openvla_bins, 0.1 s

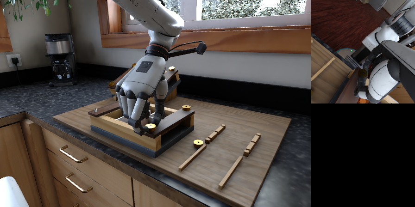R -16 71 551, 3 94 34, -52 30 -80, 13, tips 25 41 154, 25 92 156, 9 61 102, -14 57 88, -31 56 81. Base. Camera 334, -3 -94 -33

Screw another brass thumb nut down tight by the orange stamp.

127 128 127 127 91 115 26 128 128 128 128 128 128 128 128 128 128 128 129 128 128 129 128 128 128
